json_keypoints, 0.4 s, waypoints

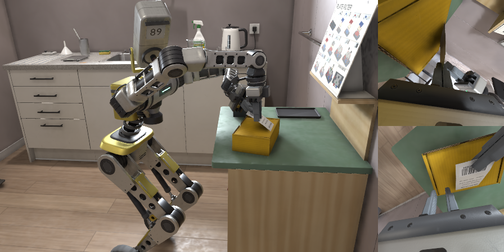R 530 -89 940, 9 0 -100, 3 100 0, 22. L 485 -2 927, 63 -71 -30, 42 -1 91, 0. Base. Camera 740 -1190 1348, -38 85 -37, 92 39 -4
{"right": {"points": [519.9, -89.6, 1059.9, 529.5, -110.3, 940.3, 530.6, -68.4, 940.5]}, "left": {"points": [409.4, 84.1, 963.4, 489.5, -1.8, 936.4, 480.9, -1.6, 918.0]}, "base": [0.0, 0.0, 0.000]}

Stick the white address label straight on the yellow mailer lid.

{"right": {"points": [543.3, -26.4, 1033.8, 552.9, -47.1, 914.1, 553.5, -5.3, 914.2]}, "left": {"points": [396.6, 85.2, 930.1, 476.7, -0.6, 903.2, 468.1, -0.4, 884.8]}, "base": [-0.2, 0.0, 0.000]}
